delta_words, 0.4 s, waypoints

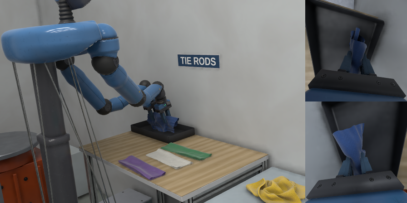R 34 596 2131, 19 97 14, -77 23 -59, 27. L -42 597 2229, 19 97 14, 77 -24 60, 29. Base. Camera 1544, -2 22 98, 100 9 0

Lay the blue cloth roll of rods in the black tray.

R left 30 down 36 near 23 tipnear 3 tipleft 4 close 4 L left 30 down 36 near 23 tipnear 3 tipleft 4 close 5 B500500500
